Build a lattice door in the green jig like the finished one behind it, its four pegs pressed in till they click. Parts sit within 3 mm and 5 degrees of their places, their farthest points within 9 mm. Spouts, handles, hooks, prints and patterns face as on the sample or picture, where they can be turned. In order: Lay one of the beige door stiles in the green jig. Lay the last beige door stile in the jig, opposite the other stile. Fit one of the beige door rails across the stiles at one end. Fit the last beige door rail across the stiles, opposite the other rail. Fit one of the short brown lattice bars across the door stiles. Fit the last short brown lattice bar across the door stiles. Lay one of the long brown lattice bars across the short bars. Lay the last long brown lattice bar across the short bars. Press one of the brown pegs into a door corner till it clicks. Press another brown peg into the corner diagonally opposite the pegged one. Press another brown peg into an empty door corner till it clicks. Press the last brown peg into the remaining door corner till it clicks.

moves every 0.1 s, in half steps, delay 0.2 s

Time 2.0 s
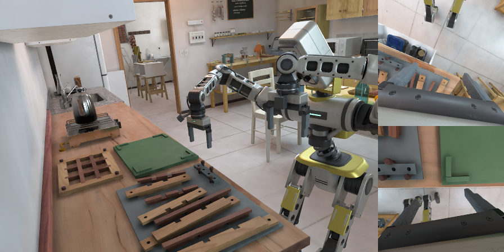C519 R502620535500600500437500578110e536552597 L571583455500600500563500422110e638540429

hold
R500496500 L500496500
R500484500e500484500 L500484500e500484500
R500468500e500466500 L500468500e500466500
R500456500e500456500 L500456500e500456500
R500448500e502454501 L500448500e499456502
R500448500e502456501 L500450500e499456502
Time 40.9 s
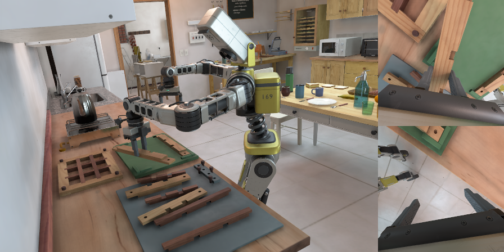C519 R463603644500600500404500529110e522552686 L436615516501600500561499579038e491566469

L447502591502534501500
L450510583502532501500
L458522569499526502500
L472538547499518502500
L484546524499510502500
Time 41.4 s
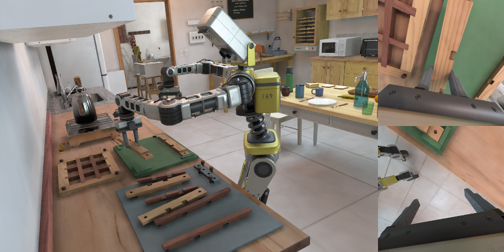C519 R463603644500600500404500529110e522552686 L421617542501600500585499553038e475567497

L492538508
L497522501502500501500
hold
hold
hold
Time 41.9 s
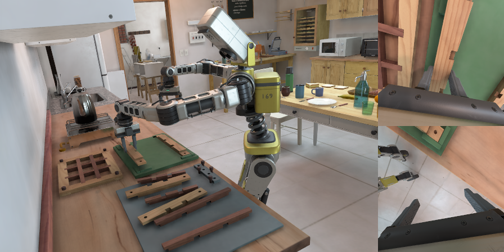C519 R463603644500600500404500529110e522552686 L418626547500600500588500548038e474571502

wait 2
L502502501
L504504502498500499500
L504508500
L502510501
L502510501
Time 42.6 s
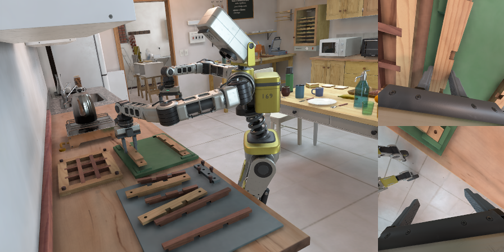C519 R463603644500600500404500529110e522552686 L418627548500600500588500548038e474571502

L502510501
L500510500
L498510499
L498510499
L498510499
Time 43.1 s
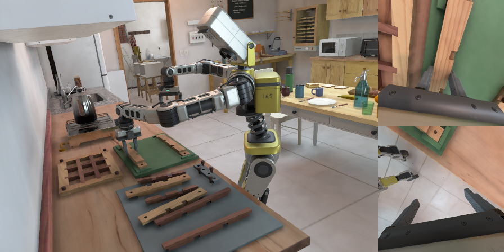C519 R463603644500600500404500529110e522552686 L418630548500600500588500548038e474572502

L500508500
hold
hold
L501500498
L501500498501500498514
hold
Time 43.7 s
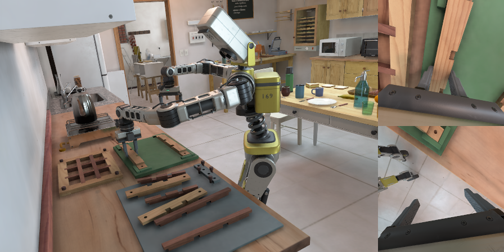C519 R463603644500600500404500529110e522552686 L418632548500600500588500548038e474573502

hold
hold
L500498500
L500490500
L500478500
L501458498
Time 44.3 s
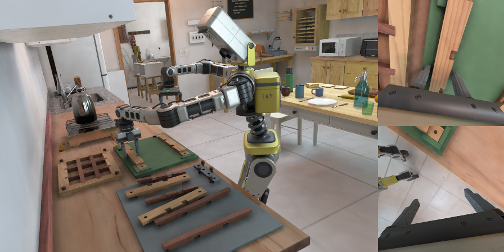C519 R463603644500600500404500529110e522552686 L418631547501600500588499548052e474573502

L505442493500496500494
L516440478500488500500
L528448460500480500500
L541468437500472500500
L552488422500464500500
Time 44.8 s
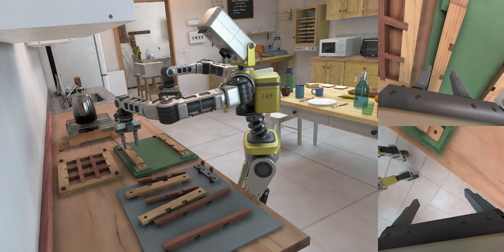C519 R463603644500600500404500529110e522552686 L421619544500600500585500553046e474568498

L559500414498458499500
L561500411499456497500
L561500411501456498500
L561502411500458500500
L561502411500458500500
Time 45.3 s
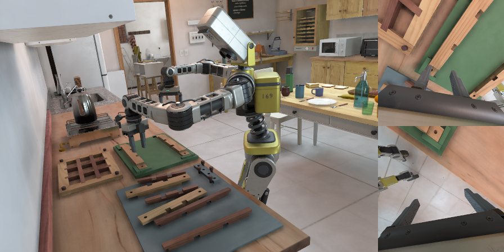C519 R463603644500600500404500529110e522552686 L437616520500600500557500582046e490567471

L561500411501456498500
L559500410501456498500
L558500412500458500500
L558500412498458499500
L561500411501458498500
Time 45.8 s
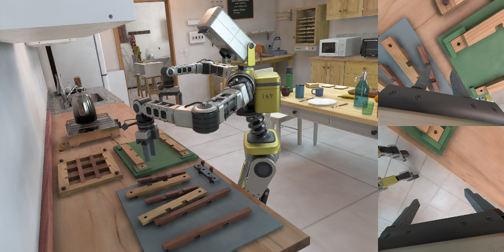C519 R463603644500600500404500529110e522552686 L454616495500600500519500598046e512564453

L561500411501458498500
L561500411500456500500
L560502412500456500500e591482484
L560502412498458499500
L558500412500458500500
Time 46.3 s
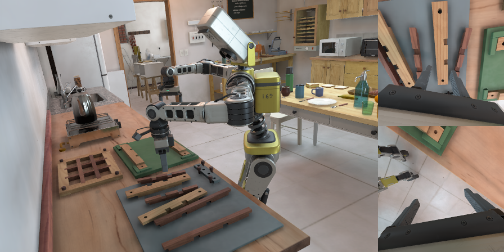C519 R463603644500600500404500529110e522552686 L470616470500600500478500598046e538558445

L558500413500458500500
L550500426500464500500
L540500441498472499500
L524502462498482499500
L512504481500492500500
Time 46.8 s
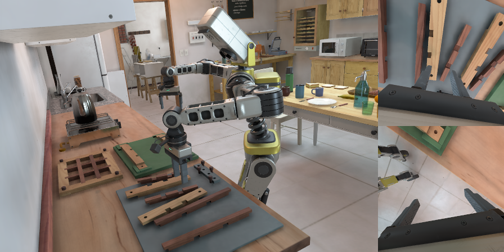C519 R463603644500600500404500529110e522552686 L484616450500600500446500584046e556553446

L505502493
L501500498
hold
hold
L493504495
L487510490499500497500
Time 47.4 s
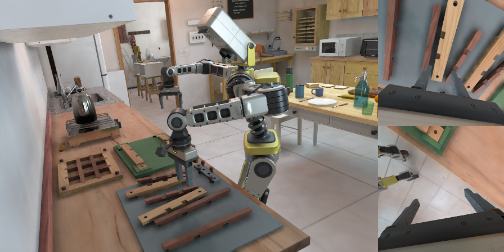C519 R463603644500600500404500529110e522552686 L486616447500600500443500582046e558553446

R500500500 L487524490
L489538491
L493548495
L498552499
L500550500e490510498
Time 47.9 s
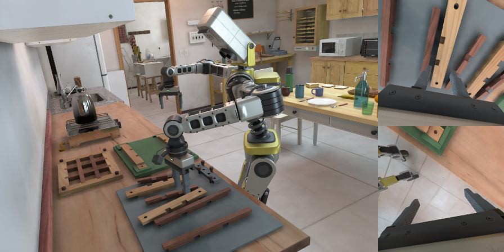C519 R464603644500600500404500529110e522552686 L483624445501600500443501582046e553553446

L500542500
L498528499
L500516500
hold
L500500500
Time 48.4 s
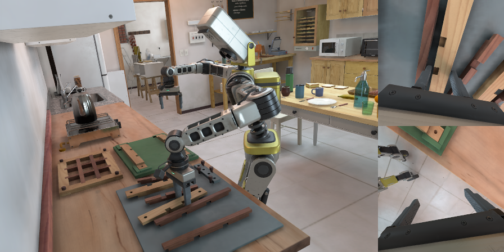C519 R463603644500600500404500529110e522552686 L483633445501600500443501582046e551555445

L500500500500500500460
L500500500500500500460
L500500500500500500490
L500500500500500500490
L500500500500500500490
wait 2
L500490500
L500478500
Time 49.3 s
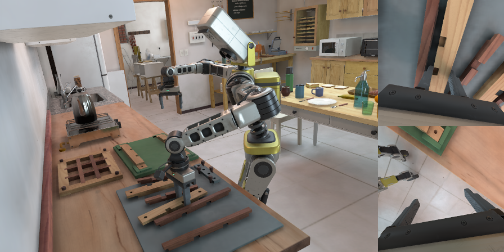C519 R463603644500600500404500529110e522552686 L483634445501600500443501582037e551555445

L499458502
L498440506
L494432519
L486438538
L477458562
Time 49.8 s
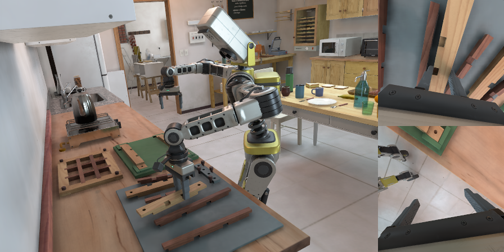C519 R464603644500600500404500529110e522552686 L483623446501600500443501582037e553554446

L467480584500502500500
L465494596e450518496
L463500599502502501500
L462500601502502501500
L461500603500502500500
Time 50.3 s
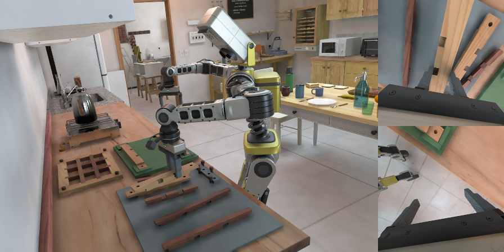C519 R463603644500600500404500529110e522552686 L476616463501600499444501583037e545556445

L463500604500504500500
L463500604
L464500602
L462498601502502501500
L462498601
